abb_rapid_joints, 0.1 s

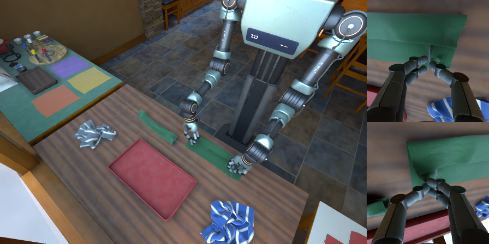R joints 12 -6 72 10 -74 -92, 515 -132 821, 17 26 -95, -4 96 26, 0, tips 0 -4 143, 12 5 145, -12 6 145. L joints 20 -5 62 7 -79 -91, 524 144 820, 3 -21 -98, 3 98 -21, 2, tips 0 10 145, 12 -8 146, -12 -9 146. Torso joints 867. Base. Camera 998 176 1724, -49 -38 -78, -61 79 0
T_ROB_R: MoveAbsJ [11.6,-5.7,71.9,9.9,-73.6,-92.2], vmax, fine, tool0;
T_ROB_R: g_MoveTo 0.0;
T_ROB_R: Set_thumb [0.0,-4.5,143.4];
T_ROB_R: Set_index [11.5,5.5,145.2];
T_ROB_R: Set_middle [-11.5,5.6,145.5];
T_ROB_L: MoveAbsJ [19.8,-5.2,61.8,7.2,-79.4,-91.0], vmax, fine, tool0;
T_ROB_L: g_MoveTo 1.8;
T_ROB_L: Set_thumb [0.0,10.4,144.6];
T_ROB_L: Set_index [11.5,-8.2,146.1];
T_ROB_L: Set_middle [-11.5,-8.8,146.0];
Set_torso [866.6];
Set_base [0.0,0.0,0.0];

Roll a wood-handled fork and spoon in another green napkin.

T_ROB_R: MoveAbsJ [11.5,-5.7,72.1,9.9,-73.7,-92.2], vmax, fine, tool0;
T_ROB_R: Set_thumb [0.0,0.4,140.9];
T_ROB_R: Set_index [11.5,0.1,143.0];
T_ROB_R: Set_middle [-11.5,1.6,143.9];
T_ROB_L: MoveAbsJ [26.0,-5.8,52.7,4.0,-81.8,-88.4], vmax, fine, tool0;
T_ROB_L: g_MoveTo 12.2;
T_ROB_L: Set_thumb [0.0,15.6,145.2];
T_ROB_L: Set_index [11.5,-14.2,147.1];
T_ROB_L: Set_middle [-11.5,-13.8,147.0];
Set_base [0.1,0.1,0.0];
